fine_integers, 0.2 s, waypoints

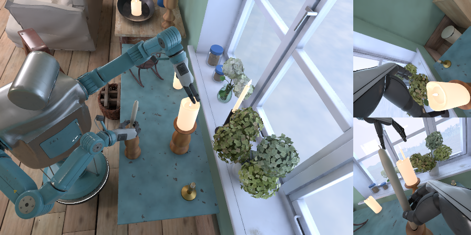R 427 219 1066, -45 76 -47, 88 47 -9, 13, tips 16 29 124, 22 59 126, 4 56 125. L 578 407 1254, 21 37 -91, -86 50 0, 96, tips 15 12 123, 21 -106 124, 4 -106 125. Camera 850 -161 1898, -28 53 -80, 79 61 12
42721,21915,106597,-11301,-17834,-5678,1316,1606,2939,12433,2158,5889,12562,433,5620,12468,57773,40709,125384,-13692,23814,3112,9600,1490,1189,12311,2149,-10561,12414,393,-10602,12517

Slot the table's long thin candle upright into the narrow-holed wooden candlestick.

42450,21743,106497,-11080,-18090,-6180,55,1779,5279,11618,2009,4175,11861,421,5077,12211,57737,40711,125398,-13691,23812,3114,9600,1505,1251,12238,2142,-10570,12372,402,-10594,12532
